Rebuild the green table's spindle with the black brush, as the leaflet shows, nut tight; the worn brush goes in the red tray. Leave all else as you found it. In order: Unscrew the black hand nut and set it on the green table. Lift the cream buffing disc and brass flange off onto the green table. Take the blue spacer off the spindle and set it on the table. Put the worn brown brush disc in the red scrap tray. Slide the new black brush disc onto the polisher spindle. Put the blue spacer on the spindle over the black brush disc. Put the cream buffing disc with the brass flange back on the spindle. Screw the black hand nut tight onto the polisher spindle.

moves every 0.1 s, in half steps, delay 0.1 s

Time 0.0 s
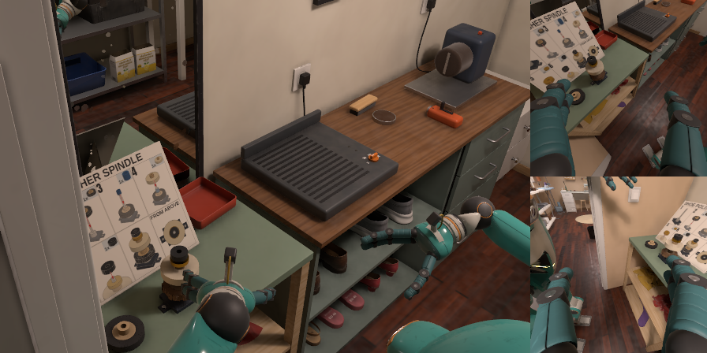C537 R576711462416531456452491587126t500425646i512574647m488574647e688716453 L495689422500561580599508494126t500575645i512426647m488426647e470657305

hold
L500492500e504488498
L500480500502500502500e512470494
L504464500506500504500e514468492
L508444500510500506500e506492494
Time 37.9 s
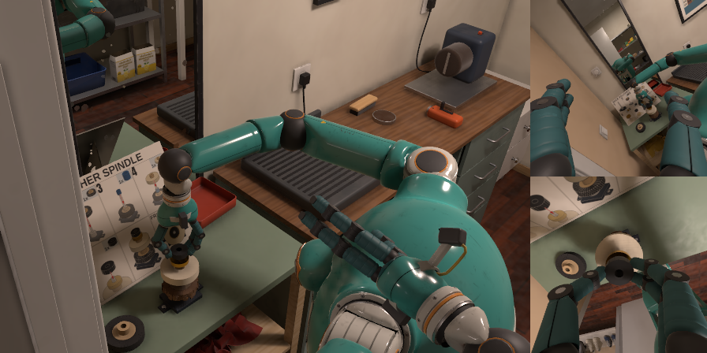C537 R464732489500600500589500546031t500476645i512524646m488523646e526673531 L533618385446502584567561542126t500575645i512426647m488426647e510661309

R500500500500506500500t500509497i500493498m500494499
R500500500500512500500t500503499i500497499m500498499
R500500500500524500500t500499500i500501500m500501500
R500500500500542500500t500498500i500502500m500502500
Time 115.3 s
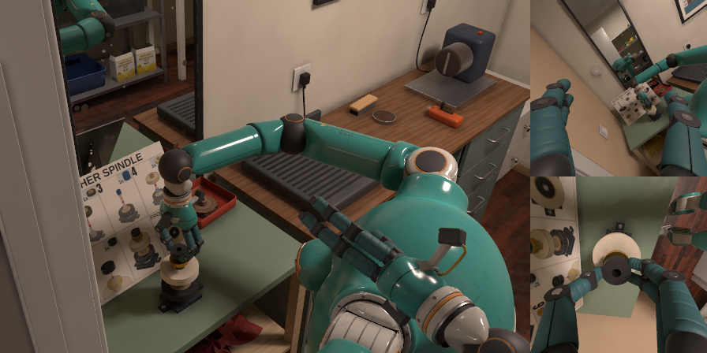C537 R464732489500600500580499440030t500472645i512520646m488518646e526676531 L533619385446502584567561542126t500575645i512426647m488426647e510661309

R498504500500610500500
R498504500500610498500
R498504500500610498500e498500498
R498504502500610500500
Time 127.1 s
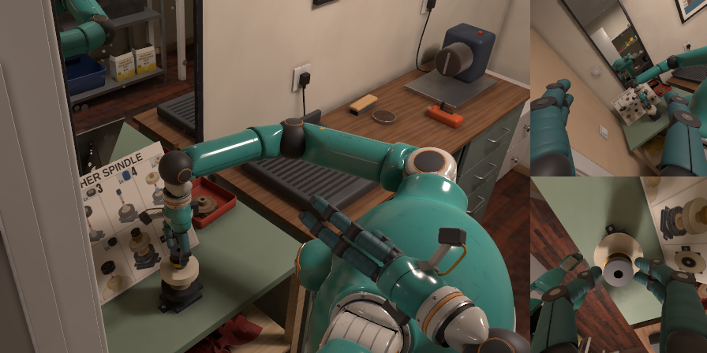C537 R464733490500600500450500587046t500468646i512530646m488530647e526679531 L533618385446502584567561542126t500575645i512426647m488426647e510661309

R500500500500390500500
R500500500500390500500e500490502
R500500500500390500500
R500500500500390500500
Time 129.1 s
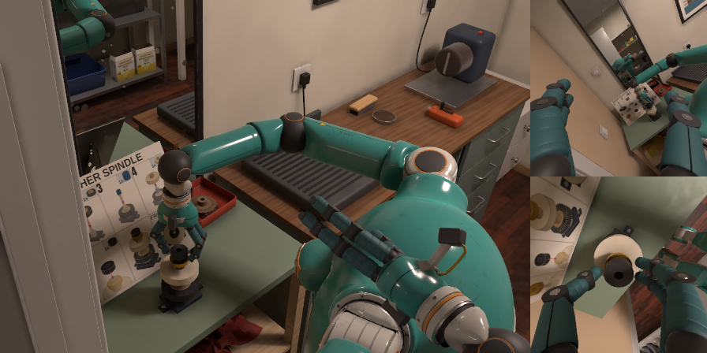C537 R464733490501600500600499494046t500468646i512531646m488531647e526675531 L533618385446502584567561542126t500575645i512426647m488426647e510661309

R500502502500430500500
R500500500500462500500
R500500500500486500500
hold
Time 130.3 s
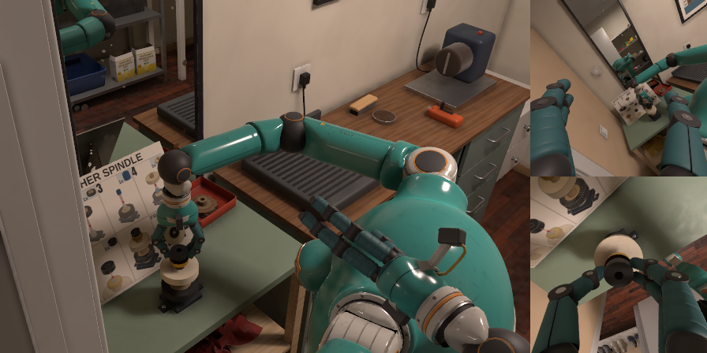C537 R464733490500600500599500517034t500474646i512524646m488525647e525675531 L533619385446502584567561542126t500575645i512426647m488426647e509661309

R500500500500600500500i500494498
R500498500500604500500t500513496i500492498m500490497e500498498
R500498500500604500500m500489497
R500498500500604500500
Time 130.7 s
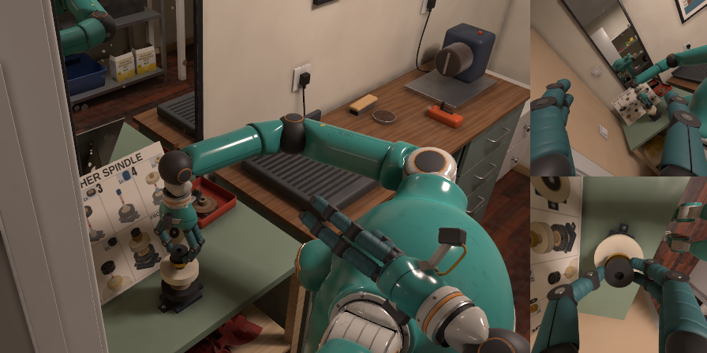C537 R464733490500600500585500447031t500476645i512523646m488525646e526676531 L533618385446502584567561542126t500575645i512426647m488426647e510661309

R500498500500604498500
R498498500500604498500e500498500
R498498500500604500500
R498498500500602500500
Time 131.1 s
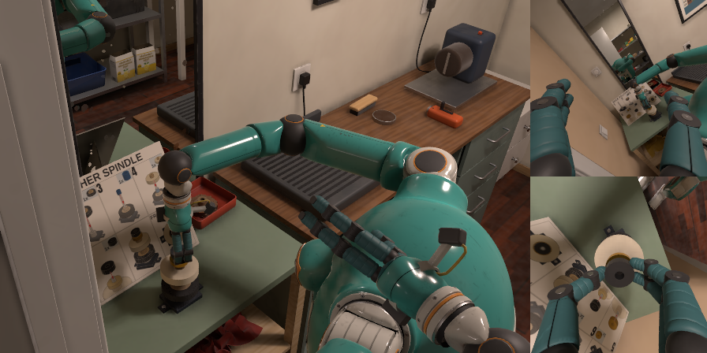C537 R464733490501600500522500403031t500476645i512523646m488525646e526676531 L533619385446502584567561542126t500575645i512426647m488426647e510661309

R498498502500604500500
R498498502500604500500
R498498502500604500500e500496500
R496498502502604500500
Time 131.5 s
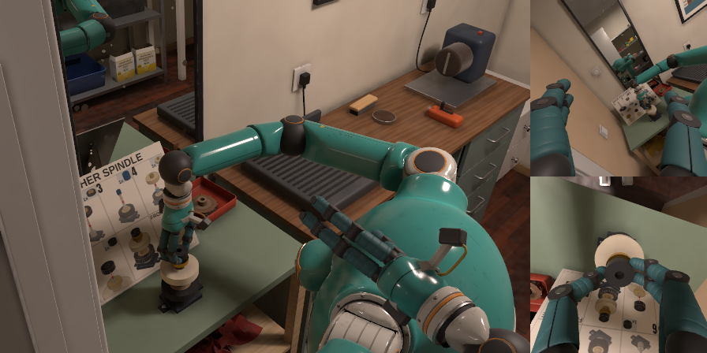C537 R464733489501600500448500415031t500476645i512523646m488525646e526677531 L533618385446502584567561542126t500575645i512426647m488426647e510661309

R496498504502604500500
R498498504500604500500
R498498504500604500500
R498500506500604500500e500498500
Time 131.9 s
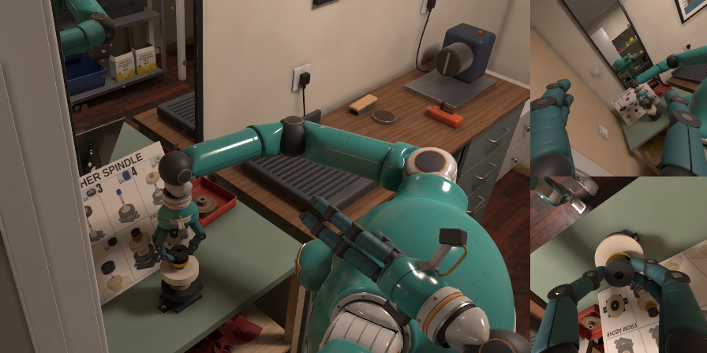C537 R464733489500600500403500477031t500476645i512523646m488524646e526678531 L533619385446502584567561542126t500575645i512426647m488426647e510661309

R498500506500604500500
R498498506502604500500
R500498506502604498500
R500500506500604498500
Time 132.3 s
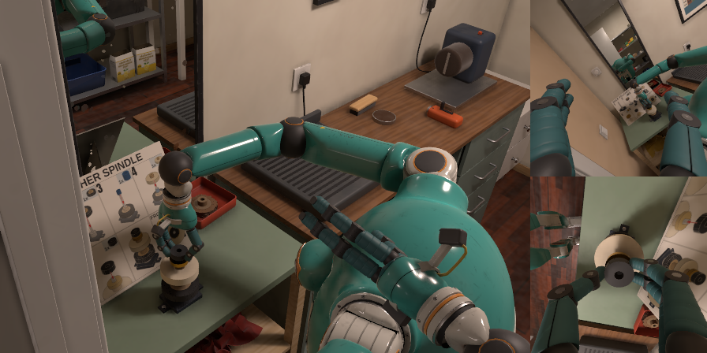C537 R464733489500600500414500552031t500476645i512522646m488524646e526678531 L533619385446502584567561542126t500575645i512426647m488426647e510661309

R500498506500604500500e500500504
R500498506500606500500
R502498506500606500500
R502498504500604498500
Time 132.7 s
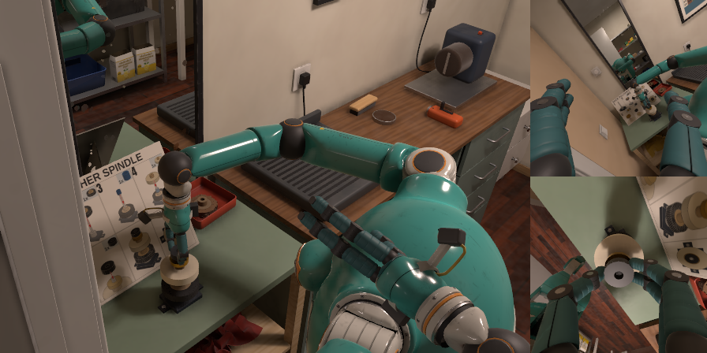C537 R464733489500600500476500597031t500475645i512522646m488524646e526679531 L533619385446502584567561542126t500575645i512426647m488426647e510661309

R502500504500602498500
R502498504502588498500e500498500
R502498504502568498500
R502498502500540500500
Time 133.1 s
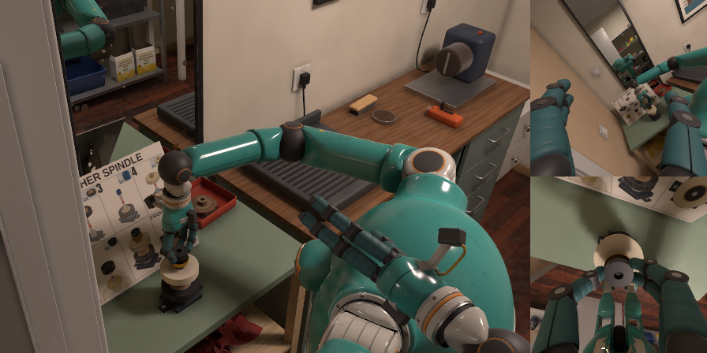C537 R464733490500600500547500588031t500475645i512522646m488524646e526681530 L533619385446502584567561542126t500575645i512426647m488426647e510661309

hold
hold
hold
R502498502500496500500t500510497i500495498m500493498
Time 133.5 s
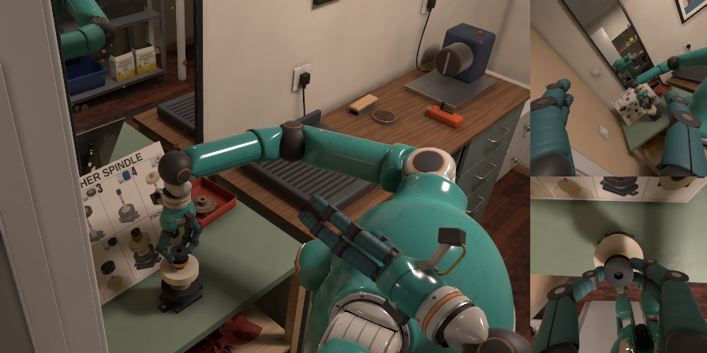C537 R464733490500600500562500578031t500475645i512522646m488524646e526681531 L533619385446502584567561542126t500575645i512426647m488426647e509661309

R502498502500488500500t500503499i500498499m500498499
R502498502500474500500t500499500i500501500m500501500
R502498502500456500500t500498500i500502500m500502500
R502500502500428500500t500497500i500504500m500504500
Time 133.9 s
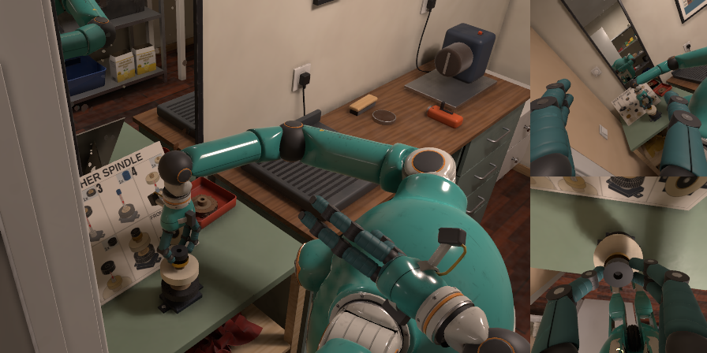C537 R464733490500600500551500586034t500473646i512522646m488524646e526681531 L533618385446502584567561542126t500575645i512426647m488426647e509661309

R502502500500402500500t500497500i500505500m500505500
R500500500500392500500t500496500i500506501e500490500
R500500500500390500500i500505501m500503501
R500500500500392502500
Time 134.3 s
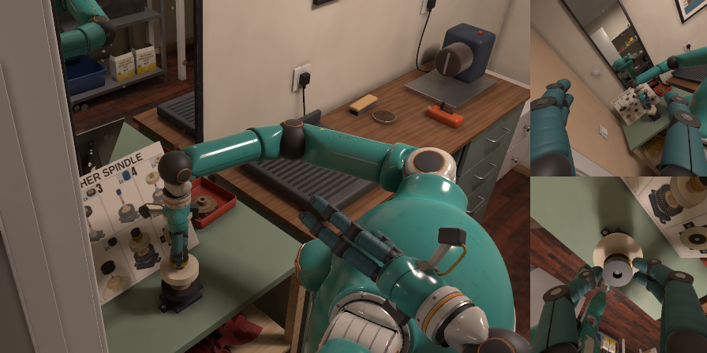C537 R464733490501600500481500598043t500469646i512528646m488529646e526680531 L533618385446502584567561542126t500575645i512426647m488426647e510661309

R500500500500390502500i500502500
R500498500500390500500m500501500
R500498500500392500500i500501500e500490500
R500500500500392500500
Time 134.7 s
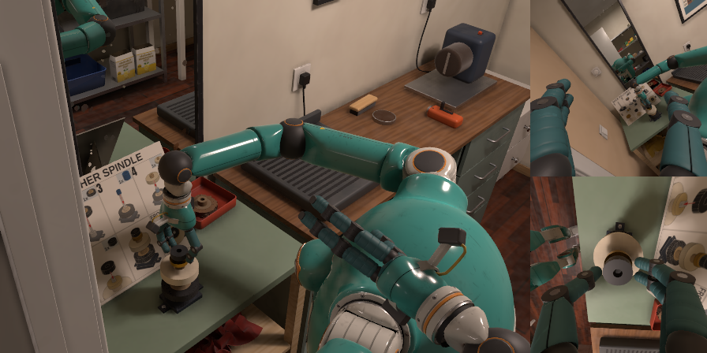C537 R464733490501600500415501552046t500468646i512530646m488531647e526679531 L533619385446502584567561542126t500575645i512426647m488426647e510661309

R500500500500390502500
R502502500500390500500
R500500500500390500500
R500498500500390500500e500490500
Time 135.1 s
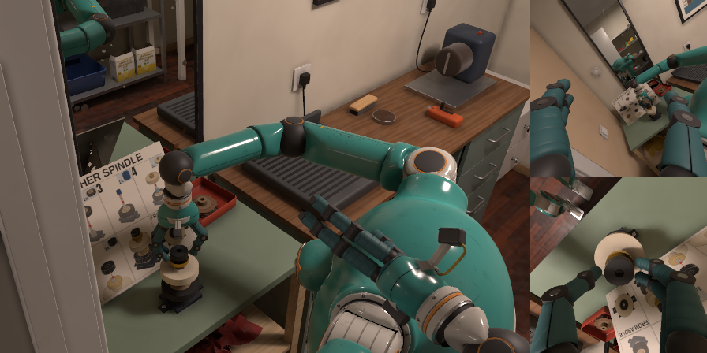C537 R464733490500600500404500473046t500468646i512530647m488531647e526678531 L533619385446502584567561542126t500575645i512426647m488426647e510661309

R500500500500390500500
R500500500500390500500
R500502498500390500500
R500498500500390500500
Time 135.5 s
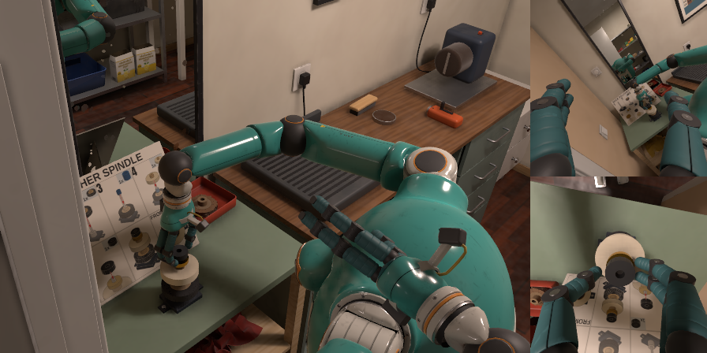C537 R464733490501600500455500410046t500468646i512530647m488531647e526677531 L533619385446502584567561542126t500575645i512426647m488426647e510661309

R500498500500390500500e500492502
R500500500498390500500
R500500500498392500500
R500498500500392502500
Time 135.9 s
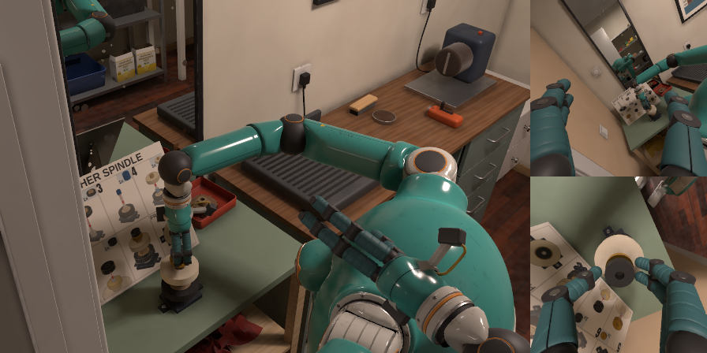C537 R464733490501600500536499407046t500468646i512530647m488531647e526676531 L533619385446502584567561542126t500575645i512426647m488426647e510661309

R500500500500390502500e500492502
R500500500500390500500
R500500500500392500500
R500500500500390502500
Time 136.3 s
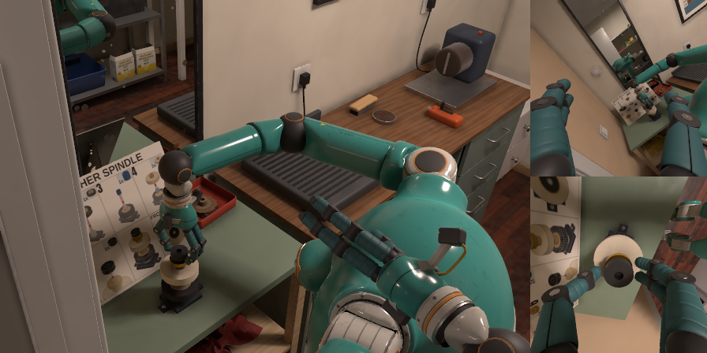C537 R464733490501600500593499463046t500468646i512530647m488531647e526675531 L533619385446502584567561542126t500575645i512426647m488426647e509661309

R502500500500392502500
R500500500500410500500
R500500500500432500500
R500500500500462500500e500492500
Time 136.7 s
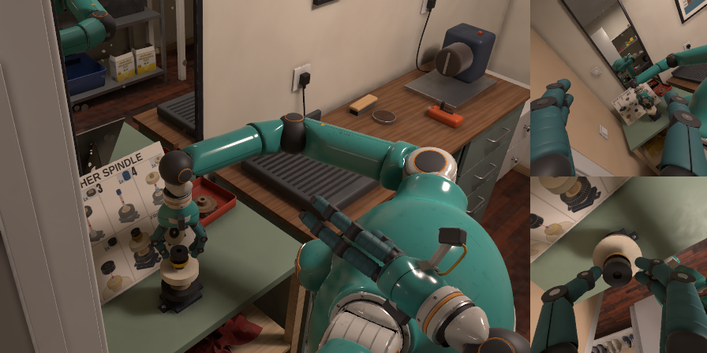C537 R464733490500600500594500534046t500468646i512530647m488531647e526676531 L533618385446502584567561542126t500575645i512426647m488426647e509661309

R500500500500486500500
hold
hold
R500500500500506500500t500504500i500496500m500496500
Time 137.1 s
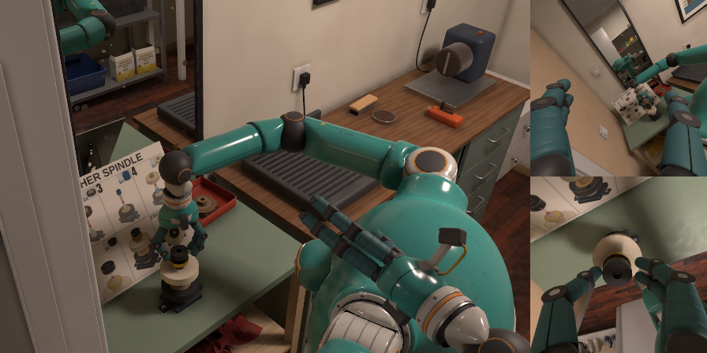C537 R464733490500600500589500545046t500468646i512530647m488531647e526675531 L533618385446502584567561542126t500575645i512426647m488426647e510661309

R500500500500512500500t500512500i500488500m500488500
R500500500500522500500t500512500i500488500m500488500
R500500500500536500500t500502499i500499499m500499499
R502500502500558500500t500504498i500501499m500500499
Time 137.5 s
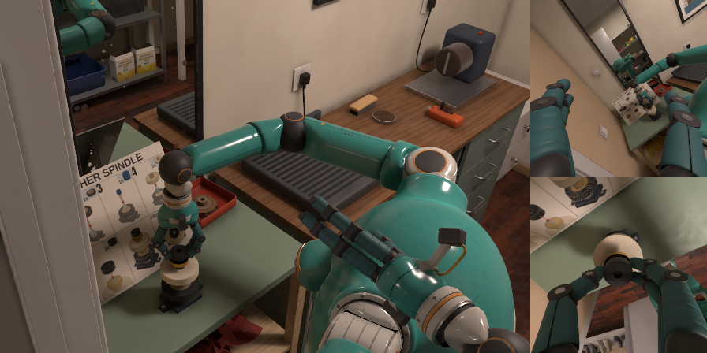C537 R464733490500600500594500533032t500474646i512522647m488523647e526675531 L533619385446502584567561542126t500575645i512426647m488426647e510661309

R502500502500578500500t500509496i500497498m500496498
R500500502500592498500t500512496i500494498m500493498
R500500500500598498500t500510497i500495499m500494498e500498498
R502500500500602500500t500510497i500495499m500494498
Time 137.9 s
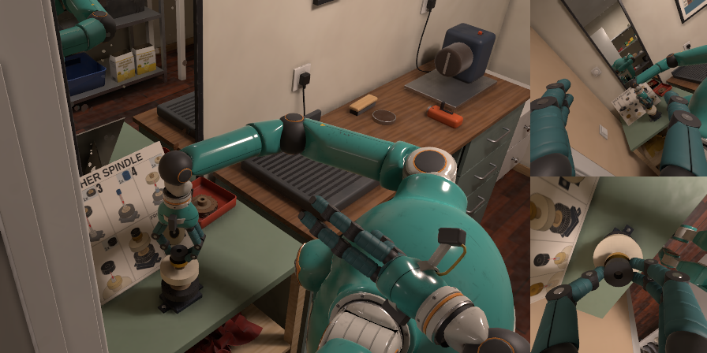C537 R464733490501600500596499474032t500475645i512523646m488524646e526676531 L533619385446502584567561542126t500575645i512426647m488426647e510661309

R502500502500604500500t500508498i500496499m500495499
R500500502500604498500t500506498i500498499m500497499
R500500502502604498500t500507498i500497499m500495499
R502500500502604500500t500508498i500495499m500494498e500498500
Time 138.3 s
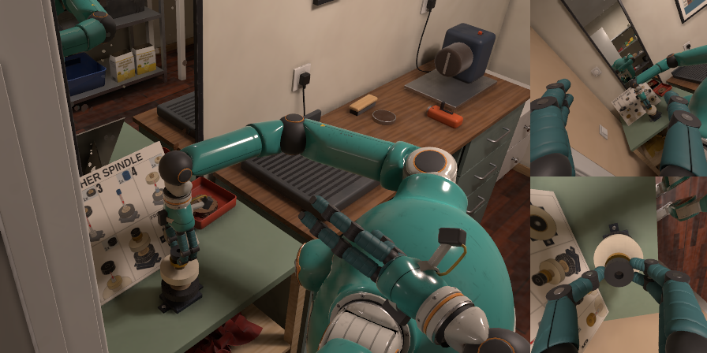C537 R464733490501600500550499413032t500475645i512523646m488525646e526676531 L533619385446502584567561542126t500575645i512426647m488426647e510661309

R502500500500602500500t500509497i500493498m500492497
R500500502500602500500m500492498
R500500502500604498500t500511497i500491498m500490498
R500500502500604500500m500489498e500498500
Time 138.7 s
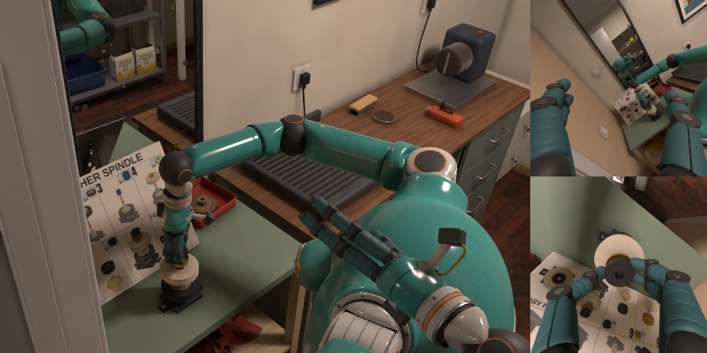C537 R464734490500600500475500403031t500476644i512523646m488525646e526677531 L533619385446502584567561542126t500575645i512426647m488426647e510661309

R500500502500604500500
R500500502500604500500
R500500502500604498500
R500500502500604498500
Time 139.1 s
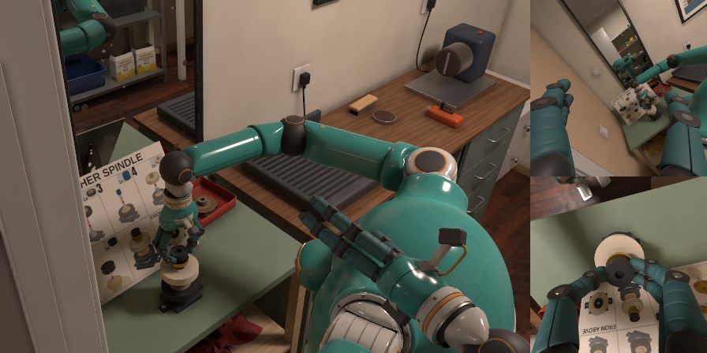C537 R464734489500600500414500449031t500476645i512523646m488524646e526677531 L533619385446502584567561542126t500575645i512426647m488426647e510661309

R500500504500604500500e500498500
R500500504502604500500
R500500504500604498500
R500500504500604498500
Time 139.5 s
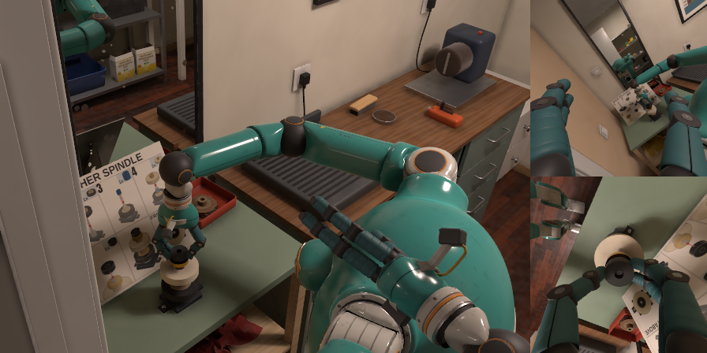C537 R464734489500600500403500524031t500476645i512523646m488524646e526678531 L533619385446502584567561542126t500575645i512426647m488426647e510661309

R502500504500604498500
R502500504500604500500e500500504
R502500504500604500500
R502500504500604498500
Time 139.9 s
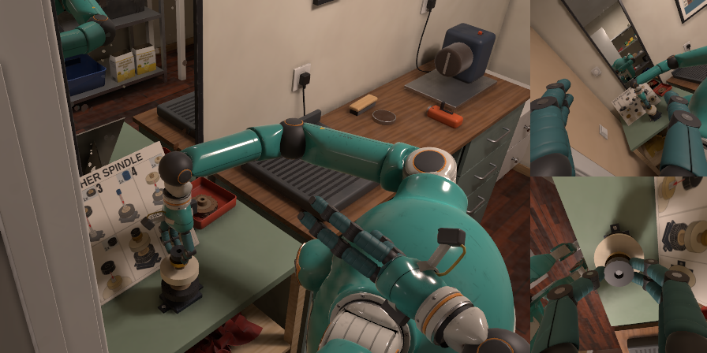C537 R464734489500600500449500586031t500475645i512523646m488523646e526679531 L533619385446502584567561542126t500575645i512426647m488426647e510661309

R502500504500604498500
R502500504500604498500
R504500502500600498500e500502502
R504500502500588498500
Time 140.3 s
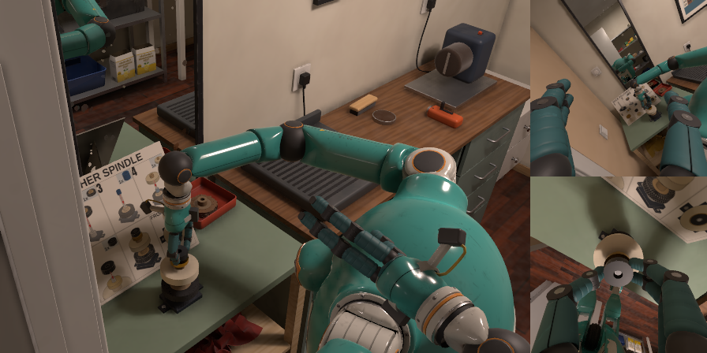C537 R464734490500600500523500597031t500475645i512522646m488523646e526681531 L533619385446502584567561542126t500575645i512426647m488426647e510661309

R502500502500570500500
R502500502500540500500
hold
hold
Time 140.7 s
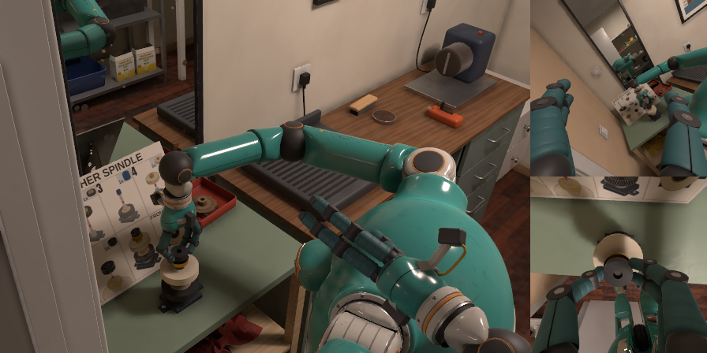C537 R464734490500600500561500579031t500474645i512521646m488522646e526681531 L533619385446502584567561542126t500575645i512426647m488426647e510661309

R502500500500496500500t500510497i500495498m500494498
R502500500500488500500t500503499i500498499m500498499
R502500502500474500500t500499500i500501500m500501500
R502500500500456500500t500498500i500502500m500502500
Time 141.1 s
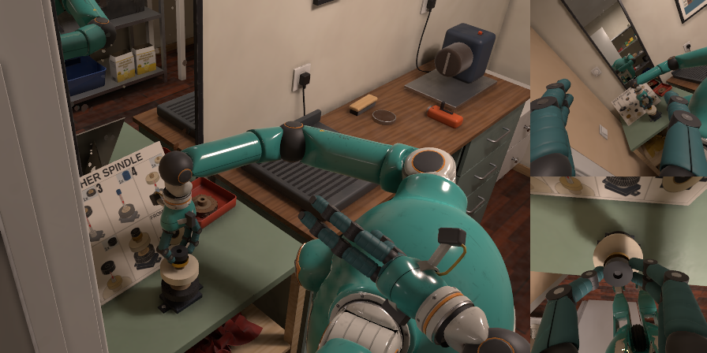C537 R464734490500600500557500582032t500473645i512522646m488523646e526681531 L533619385446502584567561542126t500575645i512426647m488426647e510661309

R502500500500426500500t500497500i500504500m500504500
R502500500500402500500t500497500i500505500m500505500
R500500500500392500500t500496500i500507501m500506501e500488500
R500500500500390502500
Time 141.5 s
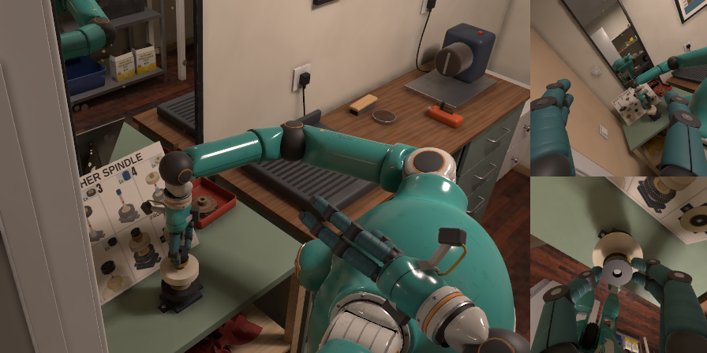C537 R464734490501600500501500600040t500469645i512526646m488527646e526681531 L533619385446502584567561542126t500575645i512426647m488426647e510661309

R500498500500390502500t500499500m500503500
R500500500500390500500i500502500
R498500500500390500500m500501500
R500500500500390500500e500490500
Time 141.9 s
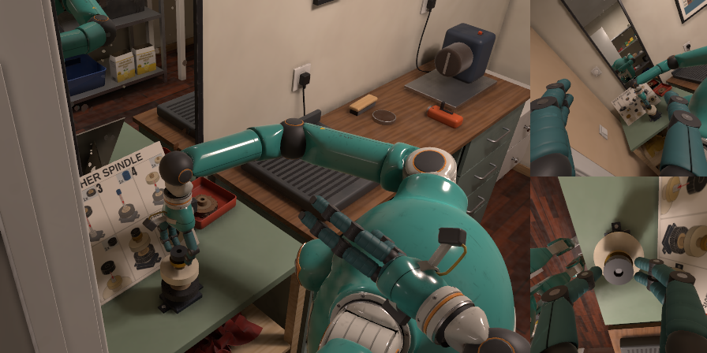C537 R464734490500600500427500568046t500468645i512530647m488530646e526679531 L533619385446502584567561542126t500575645i512426647m488426647e510661309

R500500500500390502500
R500498500500392502500
R500502500500392500500
R500500500500392500500
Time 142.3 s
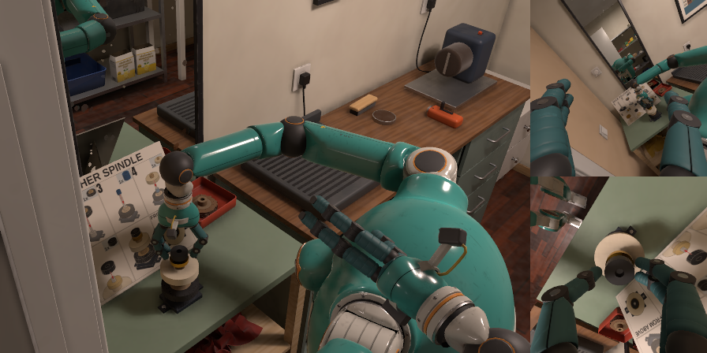C537 R464734490500600500400500493046t500468645i512531646m488531647e526678531 L533619385446502584567561542126t500575645i512426647m488426647e510661309

R500500498500390500500
R500500500500390500500e498490500
R500500500500390500500
R500500500500390500500
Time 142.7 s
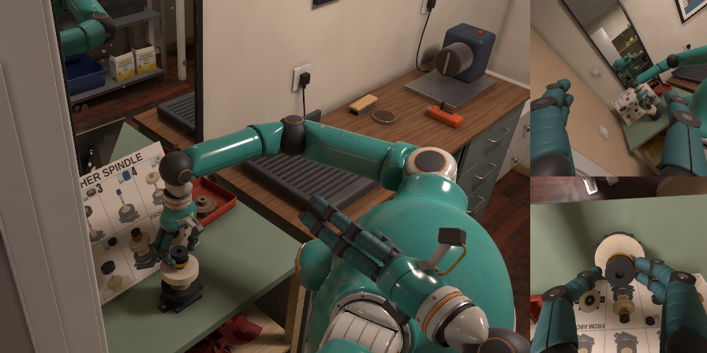C537 R464734490500600500438500422046t500468645i512531646m488531647e526677531 L533619385446502584567561542126t500575645i512426647m488426647e510661309

R500500498500390500500
R500500500500390500500
R500500500500390500500e500494502
R500500500500390502500
